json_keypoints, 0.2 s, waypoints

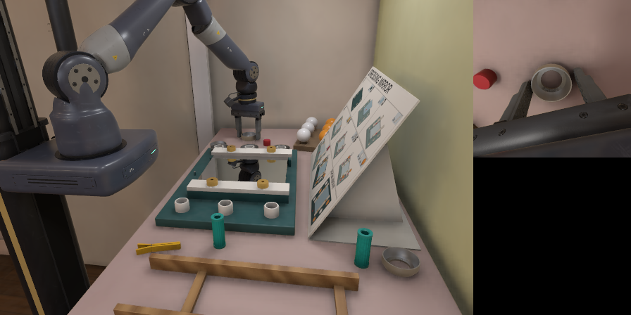R 382 431 16, 0 0 -100, -94 35 0, 65. Base. Camera 558 -658 375, -19 91 -37, 98 18 -5
{"arm": {"points": [381.9, 430.7, 135.9, 422.4, 416.2, 16.0, 342.4, 446.1, 15.8]}, "base": [0.0, 0.0, 0.000]}

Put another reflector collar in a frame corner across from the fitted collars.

{"arm": {"points": [381.4, 430.8, 136.0, 415.2, 418.9, 16.1, 348.7, 443.7, 15.9]}}
